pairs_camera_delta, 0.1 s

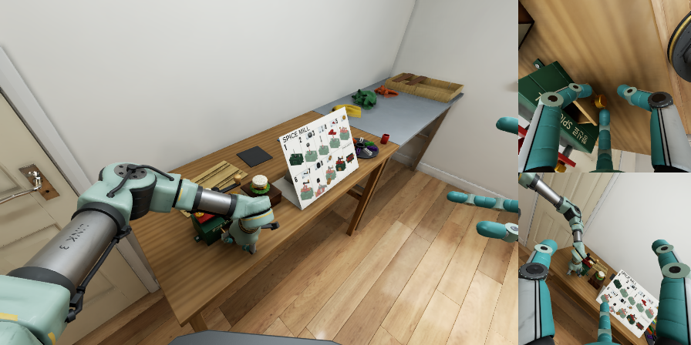R 313 16 307, -86 -26 43, 50 -62 61, 142, tips 0 -82 147, 71 41 147, -71 41 147. L -65 223 733, -24 54 81, 61 73 -30, 44, tips 0 30 147, 26 -15 147, -26 -15 147. Base. Camera 670, 0 -77 -63

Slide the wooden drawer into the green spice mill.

R: position x=+0 y=+0 z=+0 rotation rx=+0.0 ry=+0.0 rz=+0.0 middle middle_x=+0 middle_y=+0 middle_z=+0 | L: position x=-5 y=-3 z=+4 rotation rx=+0.0 ry=+0.1 rz=+0.0 grip=+1 thumb thumb_x=+0 thumb_y=+0 thumb_z=+0 index index_x=+1 index_y=-1 index_z=+0 middle middle_x=+0 middle_y=-1 middle_z=+0 | base forward=+0 left=+0 turn_left=+0.0
